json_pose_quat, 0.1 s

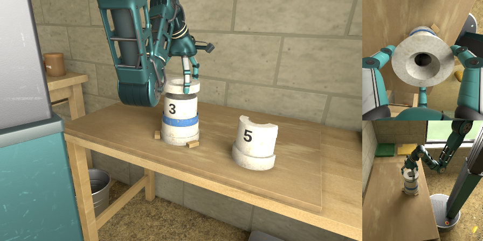R 392 161 217, 0 1 -100, -100 -2 0, 123, tips 0 -70 153, 61 35 153, -59 34 153. Base. Camera -148 -420 412, 63 67 -38, 73 -68 2
{"arm": {"position": [0.392, 0.161, 0.217], "rotation": [0.004, -0.715, 0.699, 0.001], "gripper": 0.123, "thumb": [0.000, -0.070, 0.153], "index": [0.061, 0.035, 0.153], "middle": [-0.059, 0.034, 0.153]}, "base": [0.000, 0.000, 0.000]}

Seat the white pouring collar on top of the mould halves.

{"arm": {"position": [0.393, 0.161, 0.215], "gripper": 0.107, "thumb": [0.000, -0.064, 0.154], "index": [0.052, 0.029, 0.154], "middle": [-0.051, 0.027, 0.154]}}
